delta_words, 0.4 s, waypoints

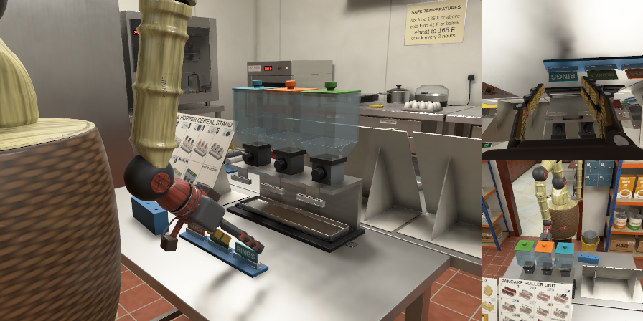R -7 363 748, 54 67 50, -68 0 74, 83. Base. Camera 435, 0 24 97, 100 2 0

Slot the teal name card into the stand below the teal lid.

R left 2 down 24 away 1 tipaway 0 close 4 B500500500
